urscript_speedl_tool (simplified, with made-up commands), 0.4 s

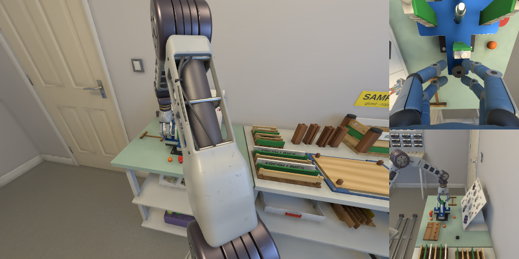R -145 420 649, 0 100 0, -20 0 -98, 27, tips 19 -20 147, 18 23 147, -18 21 147, -18 -21 147. Base. Head -52 31. Camera 511, 0 51 86, 100 0 0

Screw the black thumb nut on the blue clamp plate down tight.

speedl(in_tool([-0.031, 0.025, 0.000, 0.00, 0.00, 0.00]), a=5)
rq_move(203)
set_thumb([-0.002, -0.003, 0.000])
set_index([0.000, -0.002, -0.002])
set_middle([0.000, 0.000, 0.000])
set_ring([0.000, 0.000, 0.000])
set_base([0.000, 0.000, 0.000])
set_head([0.00, 0.00])
